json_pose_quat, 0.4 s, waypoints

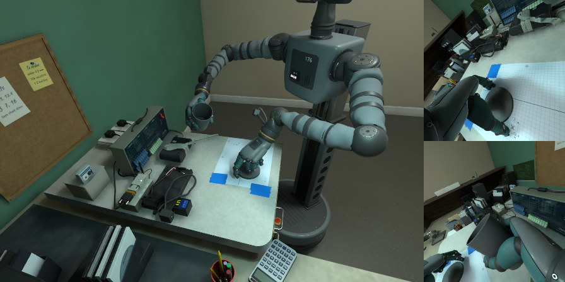R 499 -102 973, 0 84 -55, 100 0 0, 49, tips 16 13 124, 21 79 125, 4 75 125, -12 77 121, -28 85 109. L 422 101 854, 2 0 -100, -100 0 -2, 95, tips 15 9 124, 24 -101 125, 6 -101 125, -10 -40 66, -22 -39 60. Camera 774 586 1455, -32 -72 -61, -88 46 -8
{"right": {"position": [0.499, -0.102, 0.973], "rotation": [0.338, -0.622, -0.621, -0.336], "gripper": 0.049, "thumb": [0.016, 0.013, 0.124], "index": [0.021, 0.079, 0.125], "middle": [0.004, 0.075, 0.125], "ring": [-0.012, 0.077, 0.121], "little": [-0.028, 0.085, 0.109]}, "left": {"position": [0.422, 0.101, 0.854], "rotation": [0.006, -0.707, 0.707, -0.005], "gripper": 0.095, "thumb": [0.015, 0.009, 0.124], "index": [0.024, -0.101, 0.125], "middle": [0.006, -0.101, 0.125], "ring": [-0.010, -0.040, 0.066], "little": [-0.022, -0.039, 0.060]}}

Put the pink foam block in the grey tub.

{"right": {"position": [0.500, -0.102, 0.973], "gripper": 0.034, "thumb": [0.015, 0.044, 0.119], "index": [0.021, 0.063, 0.123], "middle": [0.004, 0.065, 0.122], "ring": [-0.012, 0.069, 0.120], "little": [-0.029, 0.083, 0.109]}, "left": {"position": [0.422, 0.100, 0.854], "rotation": [0.006, -0.707, 0.707, -0.006], "gripper": 0.079, "thumb": [0.015, 0.002, 0.125], "index": [0.024, -0.092, 0.125], "middle": [0.006, -0.092, 0.125], "ring": [-0.010, -0.040, 0.065], "little": [-0.021, -0.039, 0.060]}}
